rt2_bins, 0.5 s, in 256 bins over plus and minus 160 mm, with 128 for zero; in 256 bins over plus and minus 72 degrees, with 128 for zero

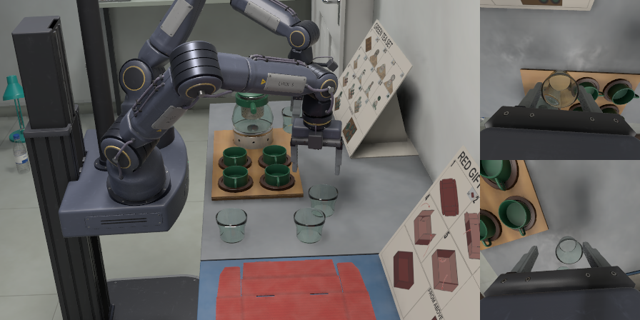R 496 -228 104, 1 6 -100, 97 -25 0, 90. L 483 61 117, -10 1 -100, -8 -100 0, 70. Base. Camera 264 -1587 871, 3 88 -48, 100 -6 -3

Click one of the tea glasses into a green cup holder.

0 137 104 123 123 130 112 47 103 67 135 129 132 128 116 128 128 128
